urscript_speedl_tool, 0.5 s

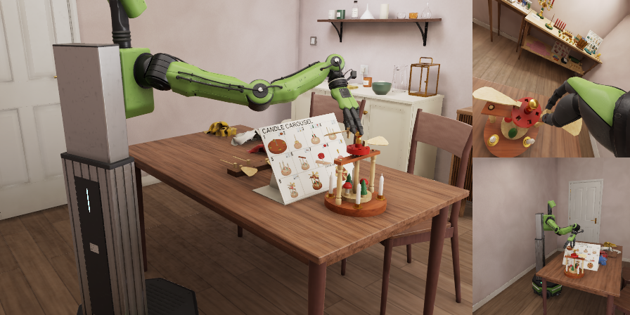R 380 380 1545, 0 99 10, 28 10 -96, 54, tips 20 38 125, 23 60 124, 4 153 102, -18 144 98. Base. Camera 672, -1 30 95, 100 2 0

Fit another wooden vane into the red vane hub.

speedl(in_tool([0.007, 0.024, 0.044, 0.00, -0.01, 0.02]), a=5)
rq_move(151)
set_thumb([0.000, 0.000, 0.000])
set_index([0.000, 0.000, 0.000])
set_middle([0.000, 0.000, 0.000])
set_ring([0.000, 0.000, 0.000])
set_base([0.000, 0.000, 0.000])
